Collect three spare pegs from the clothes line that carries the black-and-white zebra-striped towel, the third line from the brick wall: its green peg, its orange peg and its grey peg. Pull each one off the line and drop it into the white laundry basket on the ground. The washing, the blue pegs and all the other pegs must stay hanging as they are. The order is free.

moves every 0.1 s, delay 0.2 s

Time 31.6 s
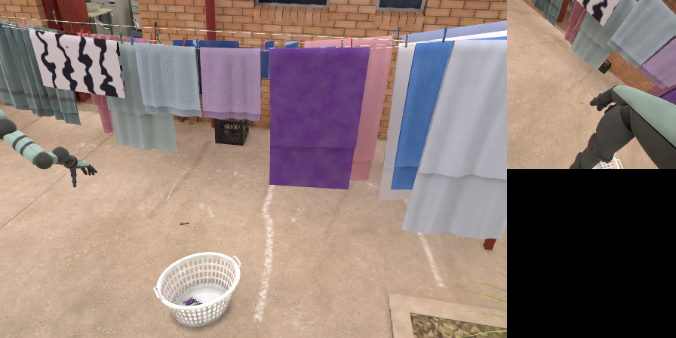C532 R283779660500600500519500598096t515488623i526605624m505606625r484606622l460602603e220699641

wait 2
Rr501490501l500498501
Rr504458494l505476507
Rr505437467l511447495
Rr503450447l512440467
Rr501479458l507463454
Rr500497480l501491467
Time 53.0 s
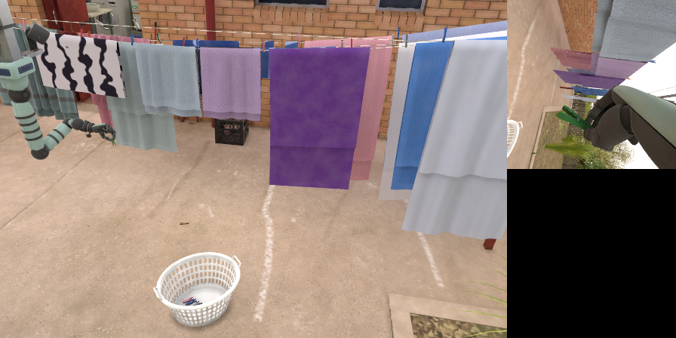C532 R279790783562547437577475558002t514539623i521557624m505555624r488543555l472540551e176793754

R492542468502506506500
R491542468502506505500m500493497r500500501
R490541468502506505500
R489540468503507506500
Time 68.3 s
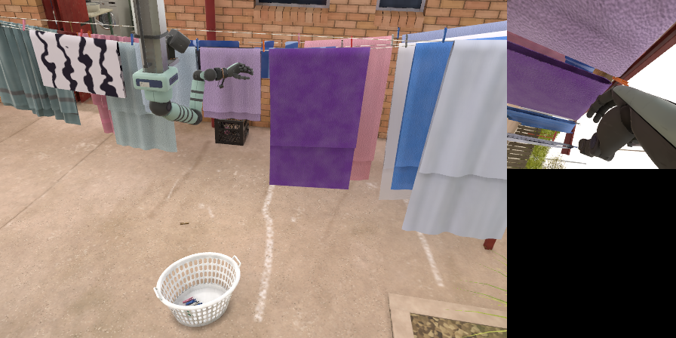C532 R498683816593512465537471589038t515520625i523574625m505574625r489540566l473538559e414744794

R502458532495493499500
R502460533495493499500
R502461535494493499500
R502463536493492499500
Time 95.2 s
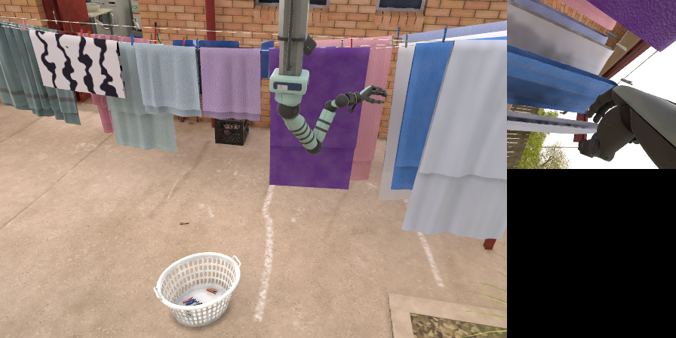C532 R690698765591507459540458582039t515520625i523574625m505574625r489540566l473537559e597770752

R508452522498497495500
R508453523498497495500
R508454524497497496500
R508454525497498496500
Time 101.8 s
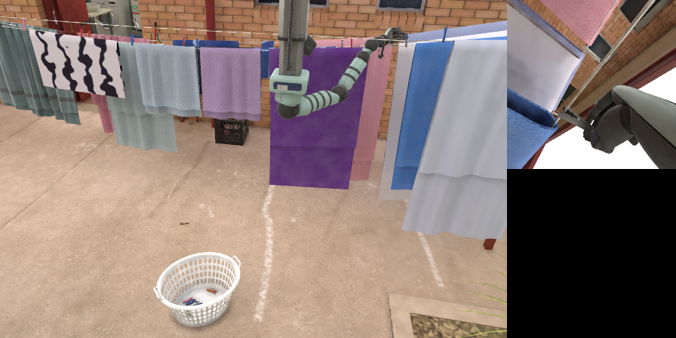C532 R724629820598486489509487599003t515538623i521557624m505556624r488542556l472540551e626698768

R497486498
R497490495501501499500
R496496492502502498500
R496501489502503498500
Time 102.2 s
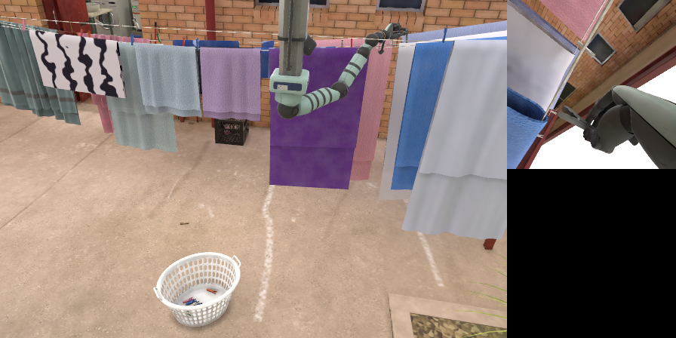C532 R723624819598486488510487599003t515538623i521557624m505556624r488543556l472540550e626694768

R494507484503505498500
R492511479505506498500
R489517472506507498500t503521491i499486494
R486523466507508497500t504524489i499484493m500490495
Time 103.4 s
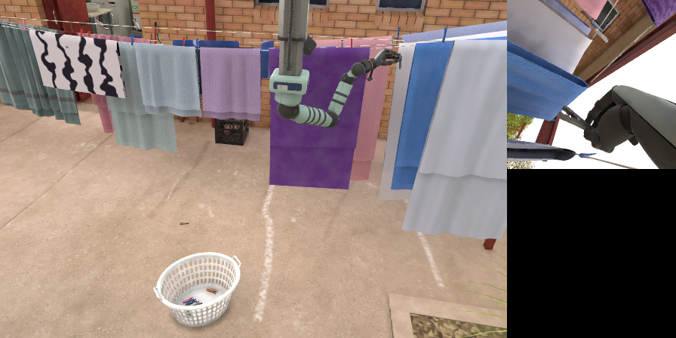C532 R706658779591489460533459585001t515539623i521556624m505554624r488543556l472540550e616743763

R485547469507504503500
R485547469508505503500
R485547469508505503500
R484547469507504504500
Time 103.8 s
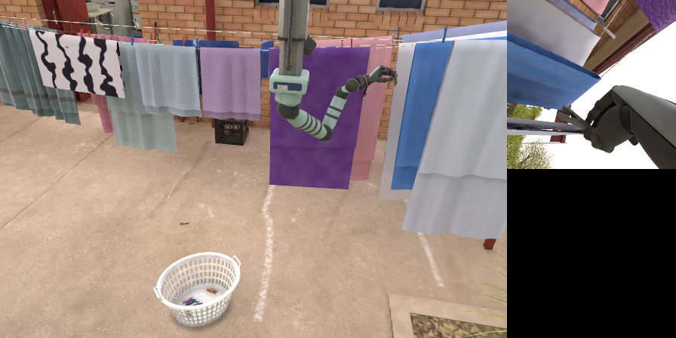C532 R699679765589497454539451578001t515539623i521556624m505554624r488543556l472540550e607761755

R484547470507504504500
R484546471507505504500
R484546471507505505500
R483546470507505505500t505527487i499482492m500489494
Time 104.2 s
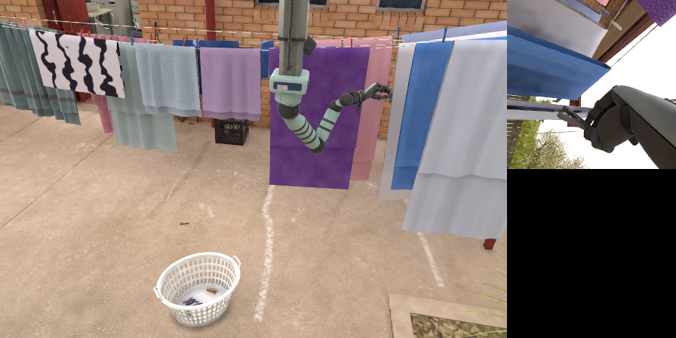C532 R692700751586507449546446570001t515539623i521556624m505554624r488543556l472540550e595775745

R483546470507505505500t505530485i498481491m500488494
R482545470507505506500t504524490i499484493m500491496r500501500l500501500
R482545470506506507500t504520492i499486494m500493497
R482545470506506507500t504522491i499485494m500492496
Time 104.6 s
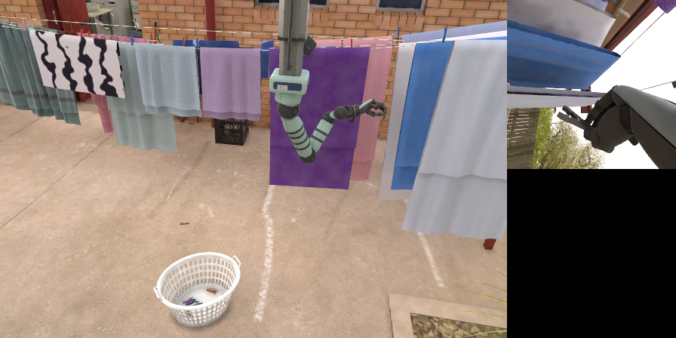C532 R684721738581520445555443560001t515539623i521556625m505555624r488543556l472540550e582785734

R481544470507507506500t505526488i499483492m500490494
R480544470507507506500t504521491i499486494m500492496
R480544471506507507500t504522490i499485493
R479544470506507508500t504521491i499486494m500493497
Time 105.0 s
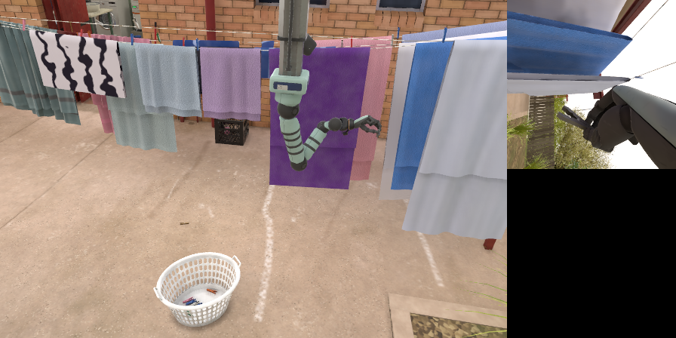C532 R675742724573533440566443549002t515538623i521556625m505554624r488543556l472541550e568791724

R479543470506507507500t504523490i499485493m500492496
R478543470505508507500t504521491i499486494m500493496
R477544471505508508500
R478544472506508508500t504523490i499485493m500492496
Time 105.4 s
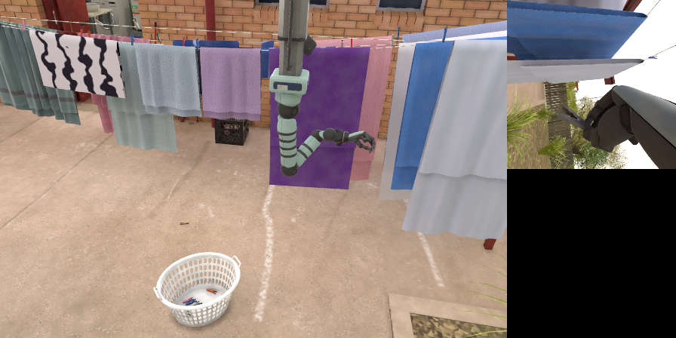C532 R665762710562546436577448536002t515538623i521556625m505555624r488543556l472541550e554793714

R477544472506508507500t503521491m500493497
R477544473506508507500
R476545473507509508500i499486494
R476544474507509508500
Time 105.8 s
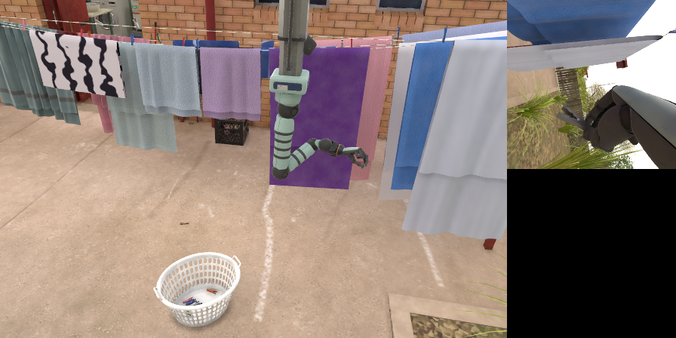C532 R655782697548558434586454522002t515538623i521555624m505555624r488543556l472541550e541793706

R475544475506509508500
R474544475506509508500
R474544475506510507500
R473544475506510507500t504521491
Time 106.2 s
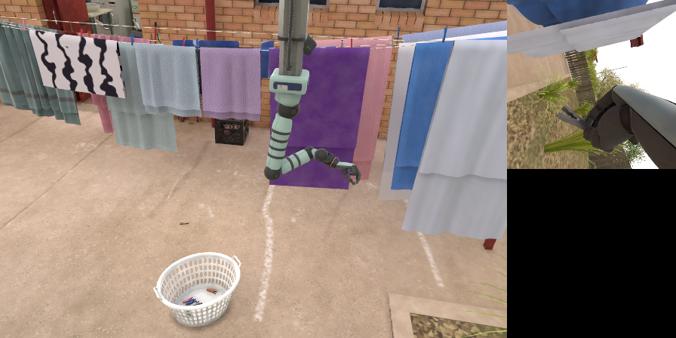C532 R643802686531569435593464506002t515538623i521556625m505555624r488543556l472541550e530791703

R472543476505510507500t504522490i499484493m500491496
R471543476505511507500t504521491i499485493m500492496
R471543476505511507500t504522490
R470542477505511507500t504521491
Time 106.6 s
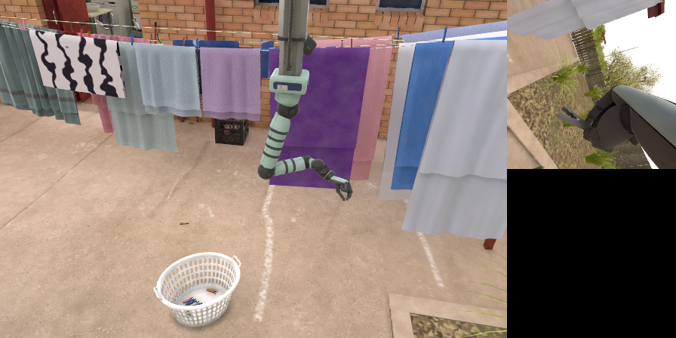C532 R630822675513577438596474488002t515538623i521556625m505555624r488543556l472541550e522789703

R468541478505512507500
R467541478505512507500t505524489i499484493m500491496
R466542479504512506500t504523490m500492496
R465542480504512506500t505526488i499483492m500490495
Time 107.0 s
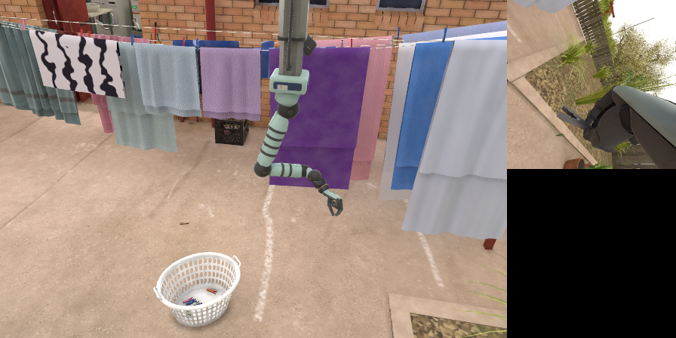C532 R616841665493582443594486469002t515538623i521555625m505555624r488543556l472541550e518788708

R466541480504512506500t505529486i498481491m500489494
R466540481504512506500t505530484i498480490m500488493
R465541483505512506500
R463541484505511506500
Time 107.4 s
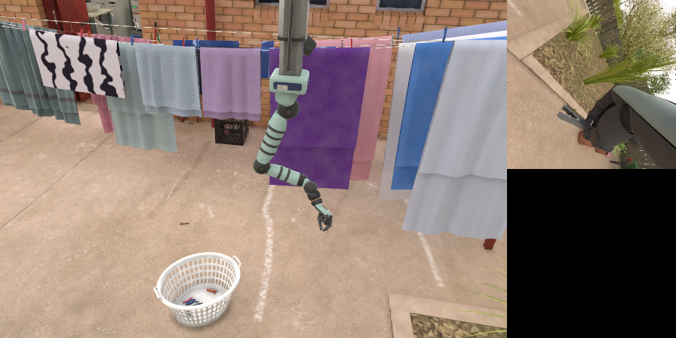C532 R599860656476584451587497451001t515539623i521556625m505554624r488543556l472541550e518788716

R463542485504511506500
R463542487504511505500
R464542487505511504500
R462542489505511504500
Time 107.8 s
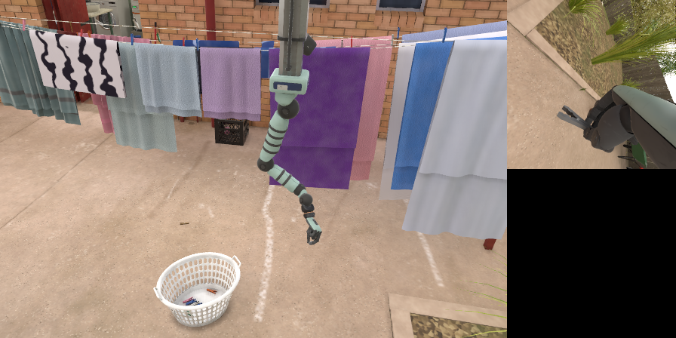C532 R582879649461584463577508437001t515539623i521556625m505554624r488543556l472541550e526789724

R462542490504511504500
R461541491504510503500
R462537492504510502500
R464532494504509501500
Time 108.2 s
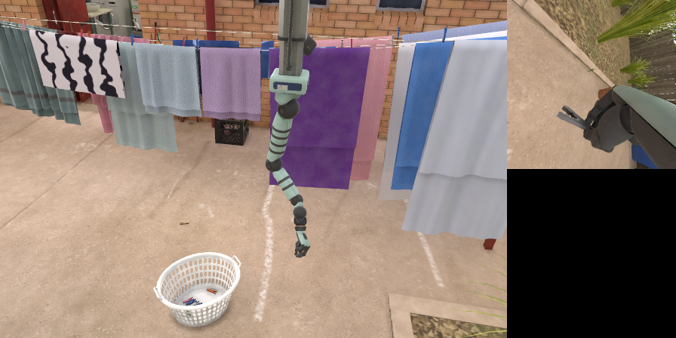C532 R565898645451584476565517426001t515539623i521556625m505554624r488543556l472541550e539792724

R471525495503507501500
R476519497502506500500
R483513498501504500500
R489508500500503500500t505527487i498481491m500490495
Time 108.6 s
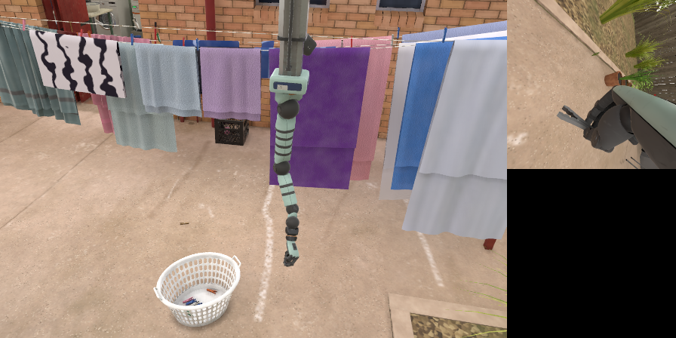C532 R552909643448584486556521420001t515539623i521556625m505554624r488543556l472541550e548793718

R495504500t504520492i499485493m500494497
hold
hold
hold
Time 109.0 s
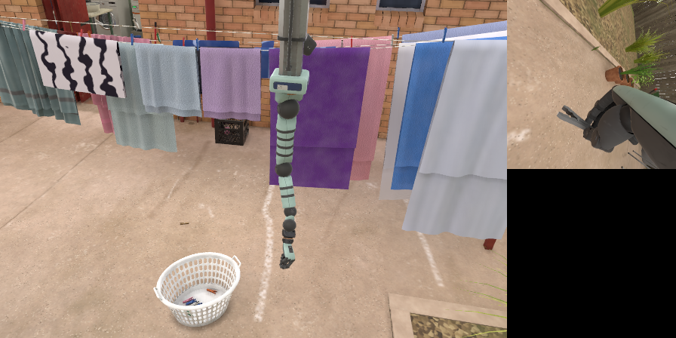C532 R548912643447584487554521418002t515538623i521555624m505555624r488543556l472541550e549793715

hold
B500501500
B499505500
B497512500
B495521500
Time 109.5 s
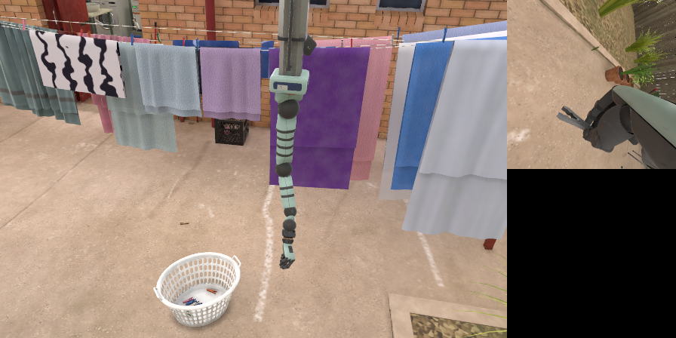C532 R548912643447584487554521418002t515538623i521555624m505555624r488543556l472541550e548793715

B493529500
B492537500
B490544500
B488550500
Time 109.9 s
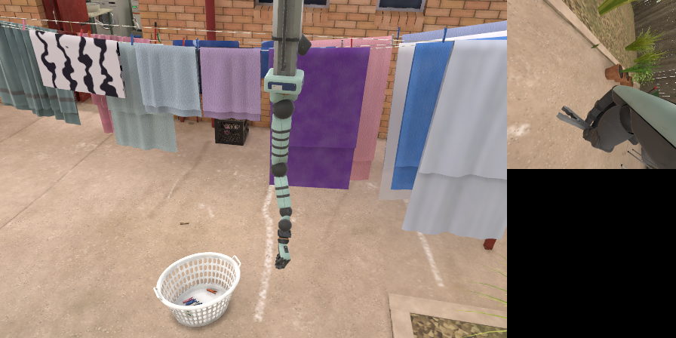C532 R538912643447584487554521418002t515538623i521555624m505555624r488543556l472541550e536793715

B487554500
B487559500
B486563500
B485565500
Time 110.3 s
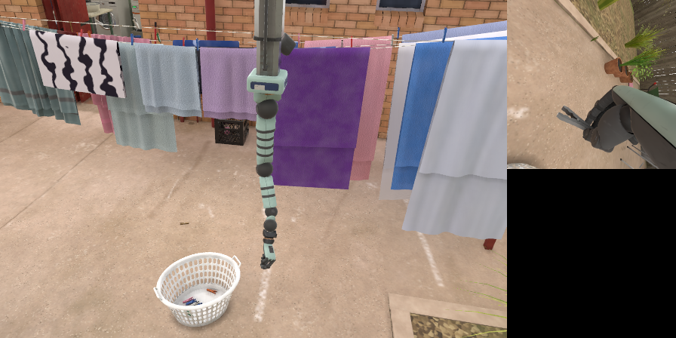C532 R515912642447584487554521418002t515538623i521555624m505555624r488543556l472541550e511793714

B484566500
B484567500
B485567500
B485565501
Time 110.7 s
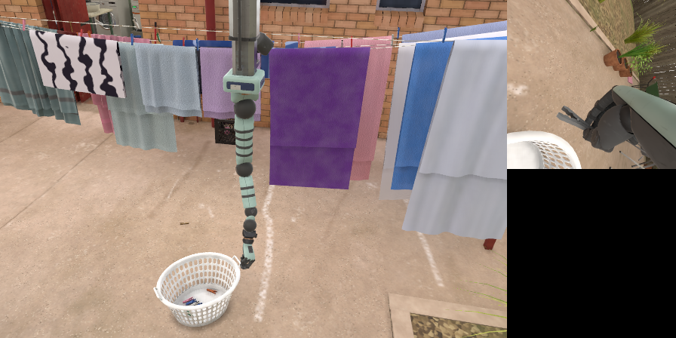C532 R485912641447584487554521418002t515538623i521555624m505555624r488543556l472541550e481793713

B486562501
B487558500
B488554500
B488548500
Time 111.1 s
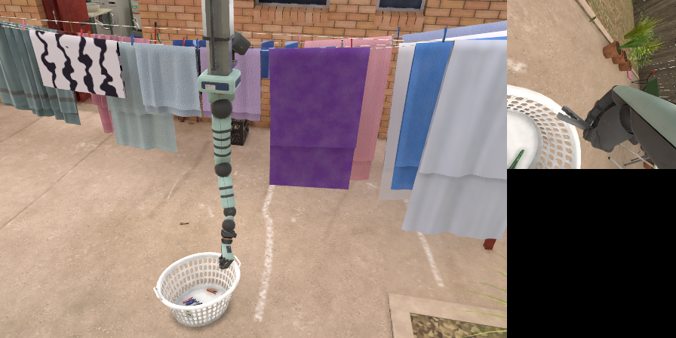C532 R455912641447584487554521419002t515538623i521555624m505555624r488543556l472541550e452793713

B490542500
B492536500
B494529500
B495520500
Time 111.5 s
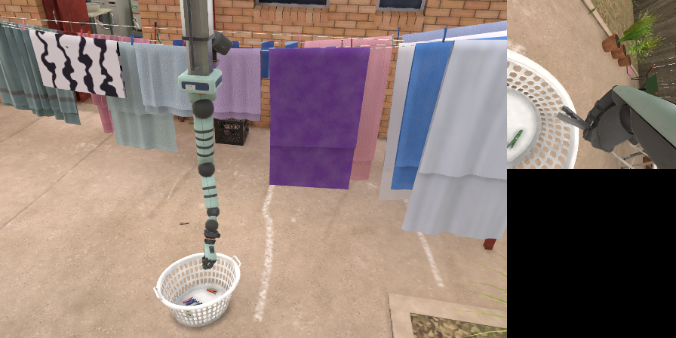C532 R434912640447584487554521419002t515538623i521555624m505555624r488543556l472541550e432793712

B497512500
hold
hold
hold
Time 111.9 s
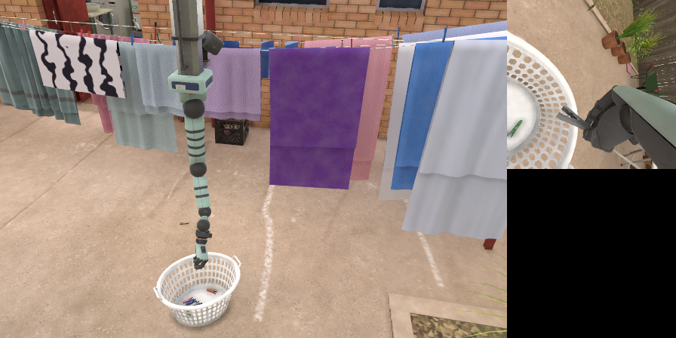C532 R426912640447584487554521419002t515538623i521555624m505555624r488543556l472541550e426793712

hold
hold
hold
Ri499486494m500495498
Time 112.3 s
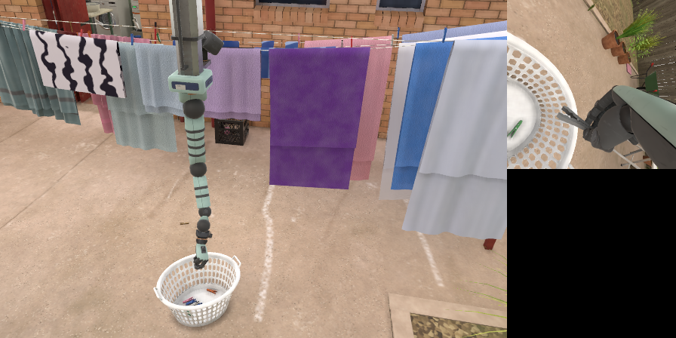C532 R426912640447584487554521419002t515538623i521555624m505555624r488543556l472541550e426793712

Rt502510496i500493497m500497499
Rt500499500i500500499m500499500
Ri500500499m500500499
Ri500499499
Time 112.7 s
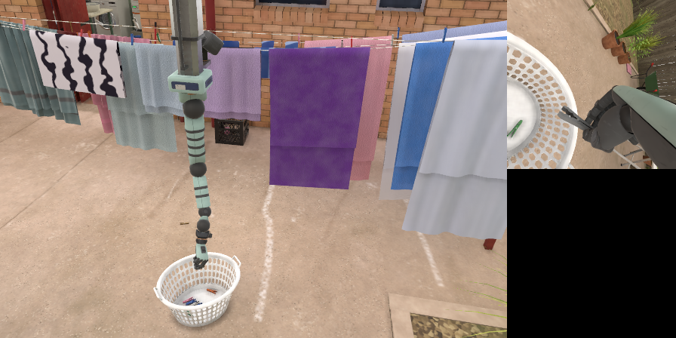C532 R426912640447584487554521419011t515532625i521558625m505558626r488543556l472541550e426793712

Rt500506498i500499500m500498498
Rt500505499i500499500m500498499
Rt500501499i500503500m500502499r500499501l500499501
Rt500497499i501509500m500508499r500498505l500499504
